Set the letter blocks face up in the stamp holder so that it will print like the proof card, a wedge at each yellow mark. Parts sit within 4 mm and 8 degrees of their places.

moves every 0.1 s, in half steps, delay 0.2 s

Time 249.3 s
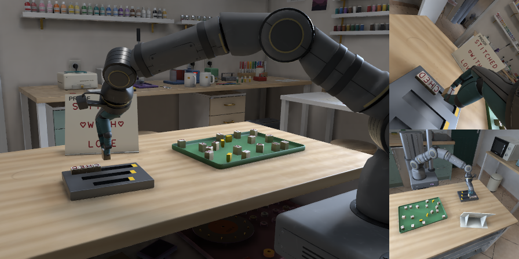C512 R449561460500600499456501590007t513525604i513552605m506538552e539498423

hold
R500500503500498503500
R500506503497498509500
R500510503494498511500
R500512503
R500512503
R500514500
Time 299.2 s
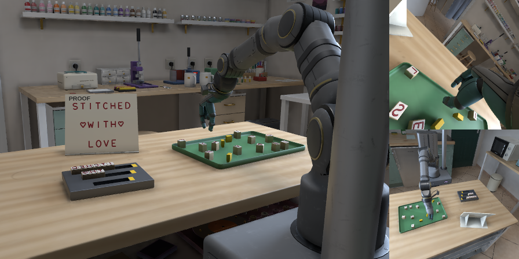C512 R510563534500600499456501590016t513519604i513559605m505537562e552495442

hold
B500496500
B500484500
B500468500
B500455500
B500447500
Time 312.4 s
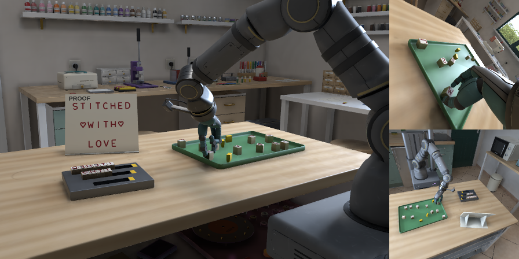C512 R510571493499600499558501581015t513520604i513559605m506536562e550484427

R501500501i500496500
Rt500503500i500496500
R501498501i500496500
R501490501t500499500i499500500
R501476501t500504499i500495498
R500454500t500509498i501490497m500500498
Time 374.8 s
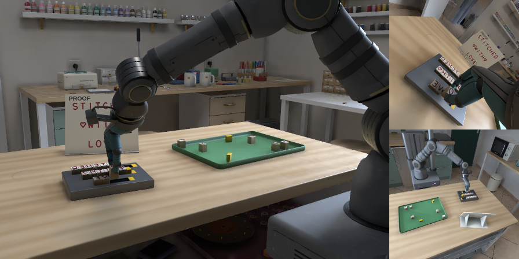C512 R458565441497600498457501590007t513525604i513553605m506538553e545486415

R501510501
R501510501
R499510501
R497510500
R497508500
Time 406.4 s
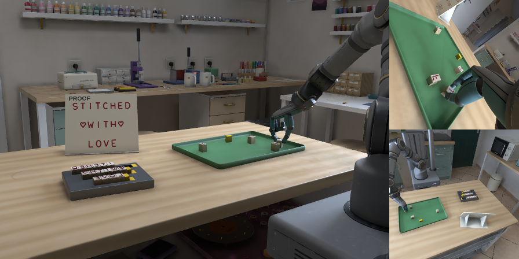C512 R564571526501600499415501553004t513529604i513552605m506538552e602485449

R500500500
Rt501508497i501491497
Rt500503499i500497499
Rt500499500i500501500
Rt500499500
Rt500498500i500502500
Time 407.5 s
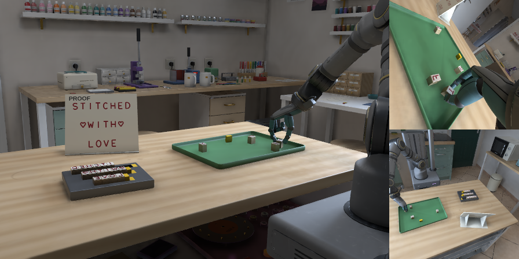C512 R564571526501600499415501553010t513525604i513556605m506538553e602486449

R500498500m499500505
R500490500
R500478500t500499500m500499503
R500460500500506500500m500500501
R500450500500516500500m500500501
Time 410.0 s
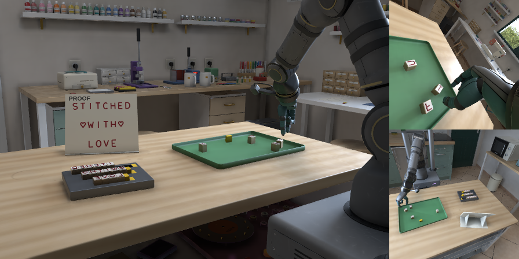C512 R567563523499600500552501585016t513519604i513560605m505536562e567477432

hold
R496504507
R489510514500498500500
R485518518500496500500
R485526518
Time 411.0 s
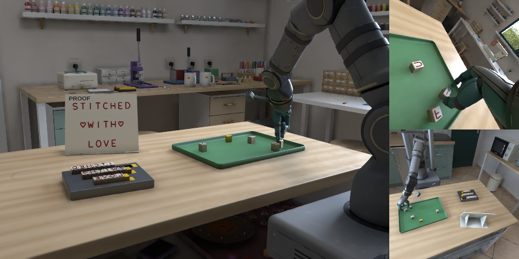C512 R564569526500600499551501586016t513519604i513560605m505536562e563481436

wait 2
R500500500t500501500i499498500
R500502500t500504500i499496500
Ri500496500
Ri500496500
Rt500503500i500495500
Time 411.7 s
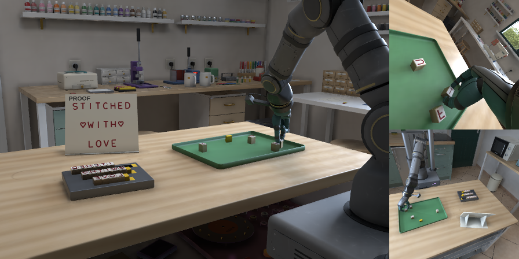C512 R564571526500600499551501586014t513520604i513558605m505536562e562482437

R500498500
R500488500t500503500i500495500
R500474500t500502500i500497499
R500452500500498500500t501507498i502492497m500500498
R493434496t501512496i502488495m500500497
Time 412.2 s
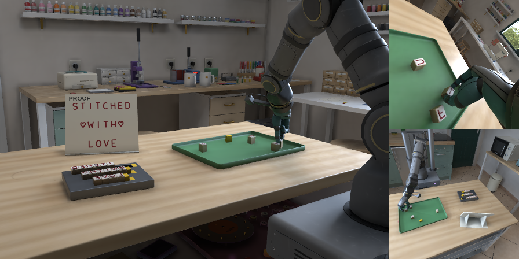C512 R564571526500600499551501586009t513523604i513554606m505536562e562481437

R465432479500490500500t501513496
R432442461500482500500t501513496i501489496m500500497
R399466443500472500500m500500497
R382486431500468500500
R374500429500466500500m500500497
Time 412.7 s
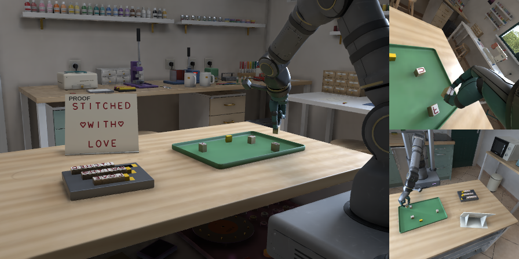C512 R559559523500600500547501588007t513524604i513552605m505537559e567477431

R371506426499466501500
R372508424499466501500
R372506424499466501500m500500498
R371506426500466500500
R371506426500466500500
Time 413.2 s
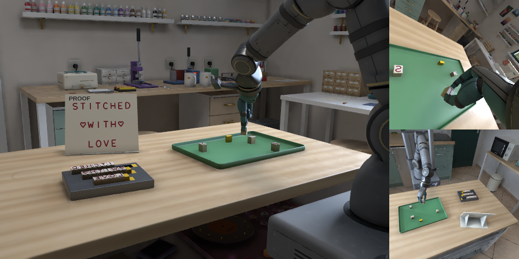C512 R532558508500600499524501597007t513525604i513552605m505537555e567475423

R371506426500466500500m500501499
R372506424499466501500
R374506426499466501500
R372506424499466501500
R371506426499466501500
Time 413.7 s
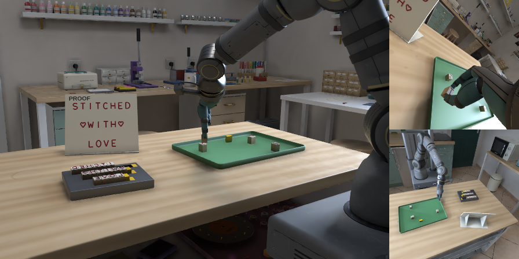C512 R504559491500600500498500600008t513525604i513552605m505537553e561477420

R371506426500466500500
R374506426500466500500
R377506429500466500500
R394504437499470501500
R416504451499476501500
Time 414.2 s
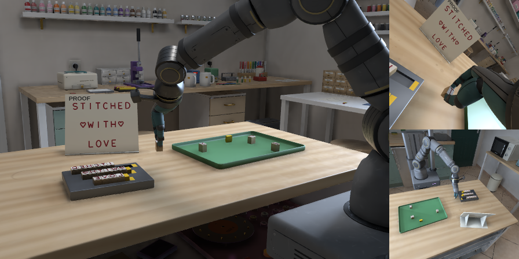C512 R476560475501600499473501596008t513525604i513552605m505538553e550482419

R443502466500484503500
R463500480500490503500
R480498489
R490498496
R496500499500498500500
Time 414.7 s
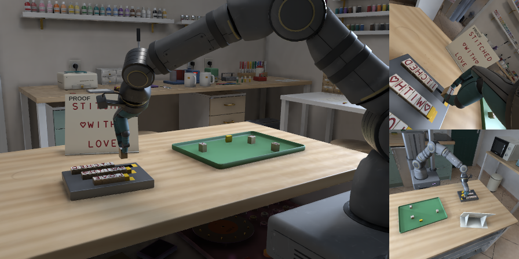C512 R458561464501600499458501591008t513525604i513552605m505538553e542489419

hold
hold
hold
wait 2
R503496503
hold
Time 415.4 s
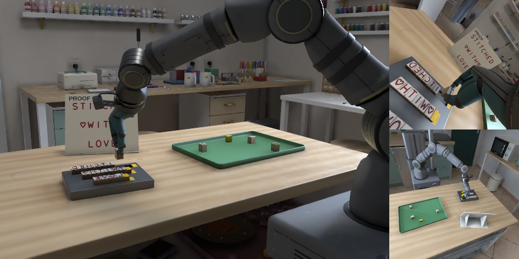C512 R456562463501600499456501590008t513525604i513552605m505538553e541490419

hold
hold
R501500501499500501500
R501504501499500504500
R501508501496502507500
R500512503
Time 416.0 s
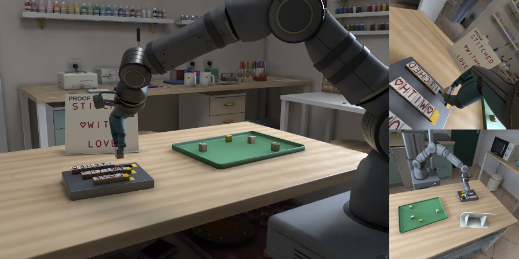C512 R456561464500600499456501590008t513525604i513552605m505538553e541489419

R500514503
R500514503
R501514501
R500512500
R500512500
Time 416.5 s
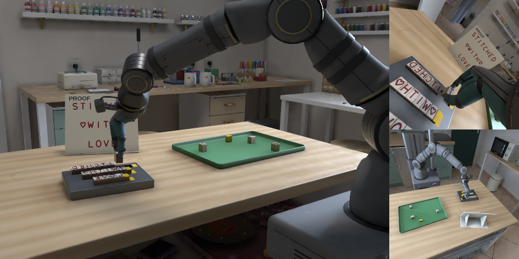C512 R456564464497600497457501590008t513525604i513552605m505538553e541490419

R500512500
R501512501
R501512501
R500510500
R500510500
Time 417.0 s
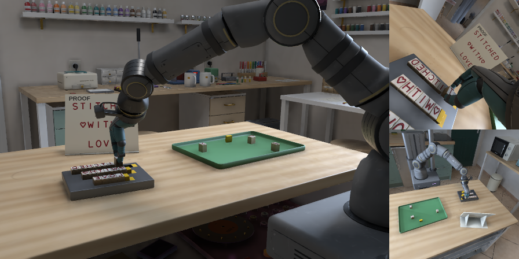C512 R456567464497600497457501590008t513525604i513552605m505538553e540491419

R499510499
R500508500
R500504500
hold
hold
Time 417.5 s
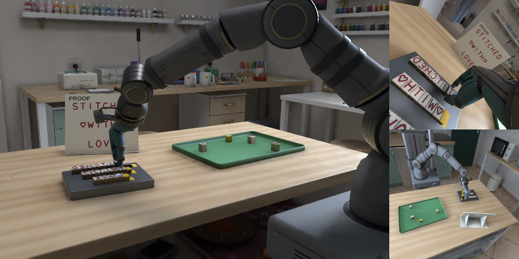C512 R456569463497600498457501590008t513525604i513552605m505538553e539492419

Rt502511497i502490497m500500499
R501502501t501505499i501495499
Rt500499500i500501500m500500501
R501500501m500500501
R501490501t500498500i500501500
R501478501t500498500i500502500
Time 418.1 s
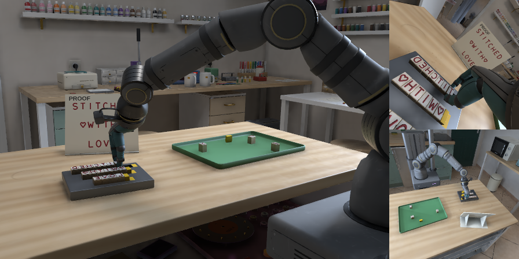C512 R455570463497600498457501590009t513524604i513553605m505538553e539492419

R507458507t500497500i500502500
R517444517500498500500t500498500
R544452541500496500500t500498500i500503500m500499503
R570474566500494500500m500499506
R592492586500492500500m500499506
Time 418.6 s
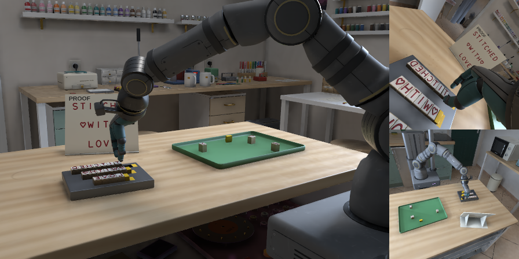C512 R456564464497600498457501590013t513521604i513556605m505538554e541490419

R604500597501492499500i500502500m500500505
R608504601501492499500t500499500m500500502
R609506603501492499500m500500502
R609506603500490497500t500499501m500500502
R609504603501490496500
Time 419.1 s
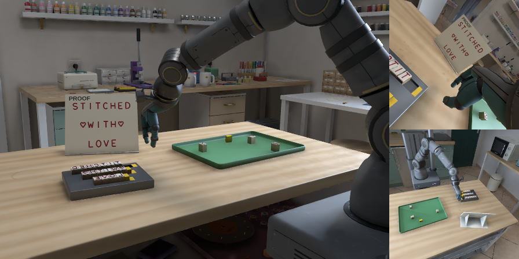C512 R475561482498600498452501588015t513520604i513560605m505536561e553482425

R609504603503490497500
R607504600501492499500
R592504586501492499500
R574504567
R550502546501496499500
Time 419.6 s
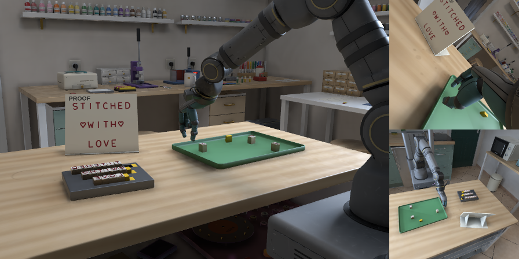C512 R498563504500600499446501584017t512519605i513560605m505536562e564479434

R533500530
R518500518500498500500
R511500511
hold
hold
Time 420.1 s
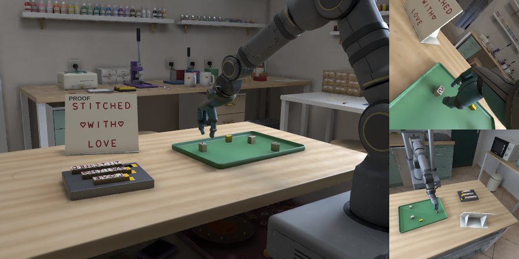C512 R509563514500600500443501582017t512519605i513560605m505536562e569480439

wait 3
R500500500
hold
hold
R493506496
R484512493
R479522493
R479528493500498500500
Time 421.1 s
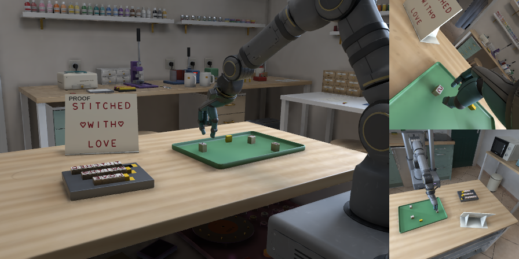C512 R509564514500600499443501582017t512519605i513560605m505536562e569480440

R486530497
R493528499
R500522500
R500516500
hold
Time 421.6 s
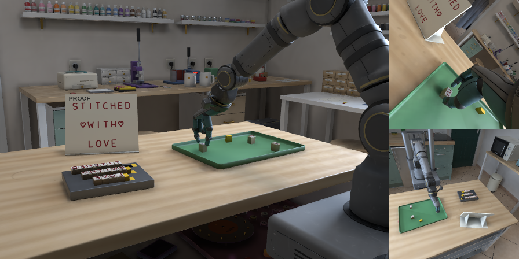C512 R506570513500600499443501582017t512519605i513560605m505536562e566482441

hold
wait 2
R501500501t500506500i500496501
hold
Rt500506500i500495500
Rt500505500i500493500
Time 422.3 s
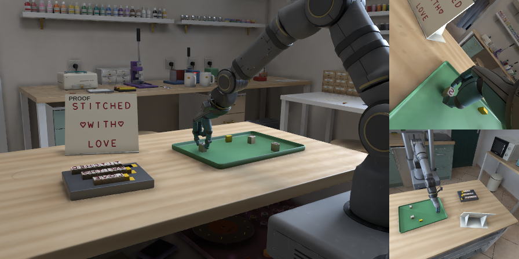C512 R506571513500600499443501582013t513521605i513559606m505536562e565483442

R500500500t500505500i500493500
R500498500t500503499i500496499
R500490500t501508497i501492497m500500498
R500476500t501514495i502488495m500500497
R499450499t501515495i502487495
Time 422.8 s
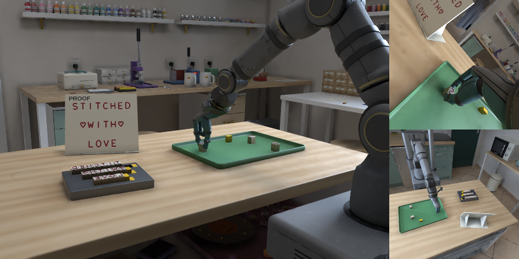C512 R506571513500600499443501582008t512525605i513554606m505536562e565483442

R494430492500502500500i502486495m500500497
R467432465500504500500m500500497
R436448434500506500500i502486496
R409474407500508500500m500500497
R396494392500510500500
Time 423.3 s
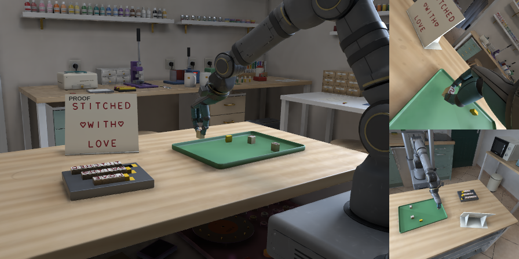C512 R503560509500600499444501583006t512526604i513553605m506537558e567480438

R389506385500512500500
R386510382500512500500m500500498
R386512382500512500500
R390512383500512500500
R406510399500510500500m500501498
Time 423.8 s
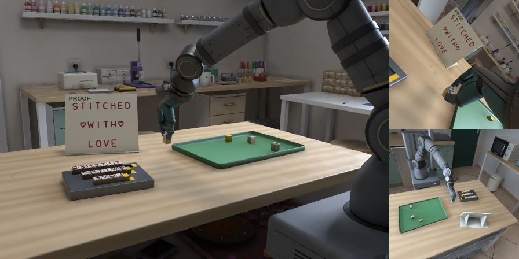C512 R480559486500600499450501587006t512526604i513554606m506537555e557480427

R425508420
R449504447499504501500
R469504466
R483502480499502501500
R491500492
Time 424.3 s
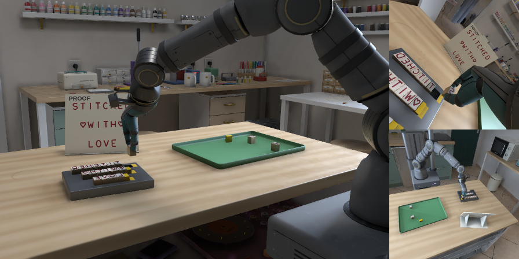C512 R462561467501600499455501590007t512526604i513554606m506538552e545486420

R496498496
hold
hold
hold
hold
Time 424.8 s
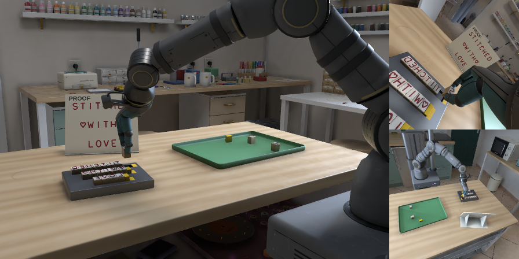C512 R460562465500600499456501590007t512526604i513554606m506538552e544487419

hold
R503498503
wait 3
R501500501
R500504503499502504500
R499508501497502509500
R499510501
R500512500
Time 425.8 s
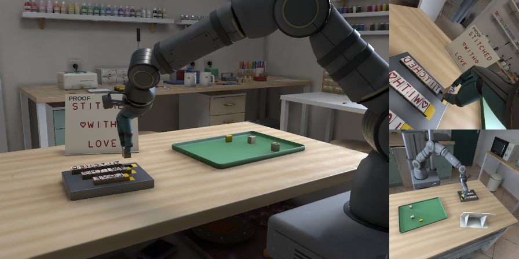C512 R460562465499600499456501590007t512526604i513554606m506538552e544487419

R500512500
R500514500
R499514501
R499514501
R500512503
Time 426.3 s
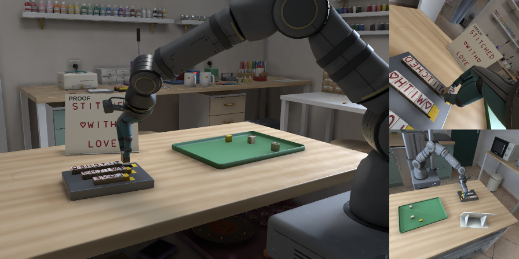C512 R459565465497600498457501590007t512526604i513554606m506538552e543488419

R501510501
R501510501
R500510500
R500510500
R500510500
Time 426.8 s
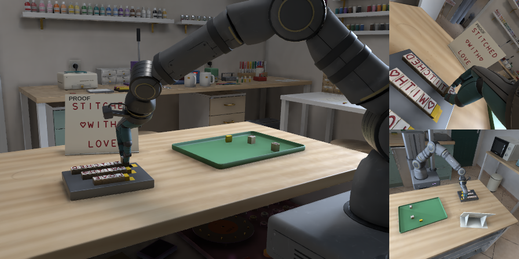C512 R459568465497600498457501590007t512526604i513554606m506538552e542489419

R500508500
hold
hold
hold
R500500500t501509497i502491497
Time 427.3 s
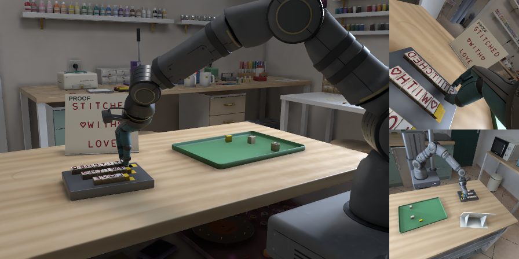C512 R459569465497600498457501590007t512526604i513554606m506538552e541489419

R501502501t500502500i500498500
Rt500499500i500501500
R501498501t500499500i500501500
R501488501t500498500i500502500
R501476501t500498500i500502500
R507458507499502501500t500495500i500505500m500499502
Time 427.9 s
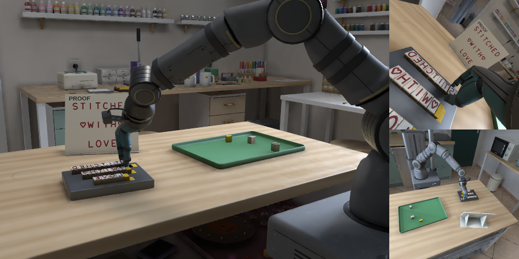C512 R459570465497600498457501590010t512524605i513556606m506538552e541490419

R516446515499508501500i500503500m500499506
R538454538499522501500m500498506
R560474559499536501500m500499506e526482511
R578492577499546504500m500500505
R590500586499552504500
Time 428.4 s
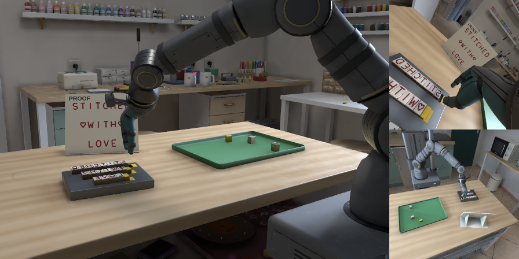C512 R463561468496600497464501593016t512520605i513560606m506536558e545487419

R594502590500554506500
R594502593500556506500
R594504593501556504500
R594504590500556503500
R594504590501554504500
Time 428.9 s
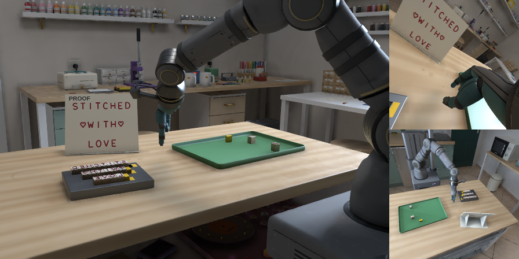C512 R481561487491600499502501600016t512519604i513560606m506536562e549484422

R594502590501554504500
R594504590501554504500
R594504590501556504500
R591504590503556503500
R592504589504556504500
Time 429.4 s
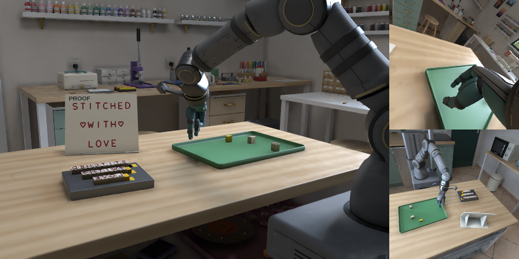C512 R501562507488599504542501591016t512519604i513560606m506536562e549485427

R592504589504554504500
R591502587504552504500
R577502576503546503500
R561502560501536501500
R541502541501524501500
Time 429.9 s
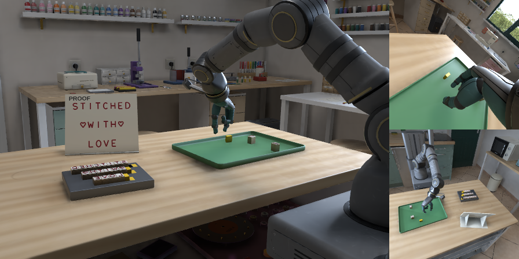C512 R521563526488599511575501566016t512519604i513560606m506536562e547491437

R527500527503516500500
R516500515
R510500510500506500500
R504500504500502500500
hold
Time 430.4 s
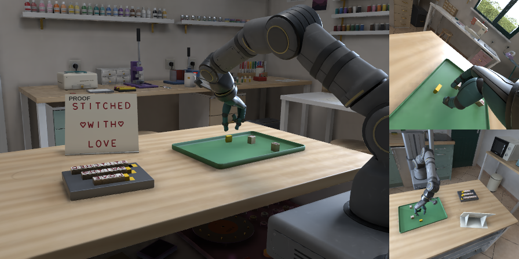C512 R529563534490598514584501554016t512519604i513560606m506536562e547496443

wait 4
R501500499
hold
hold
hold
R497502509
